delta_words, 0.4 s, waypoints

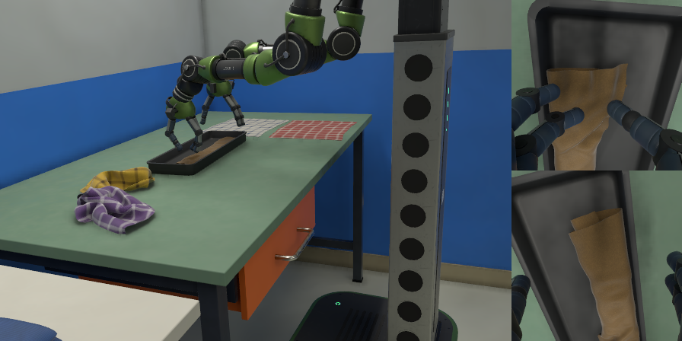R -134 311 1672, 0 100 0, 90 0 -44, 126, tips 0 -75 146, 12 74 147, -12 75 146. L -230 340 1446, 2 100 -1, -93 2 36, 33, tips 0 19 145, 12 -43 147, -12 -19 146. Base. Camera 1204, -1 28 96, 100 5 0

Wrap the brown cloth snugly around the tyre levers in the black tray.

R right 0t500501501i500500500m500500500 L left 18 down 9 away 7 tipleft 1 close 9t500500500i500518500m500501500
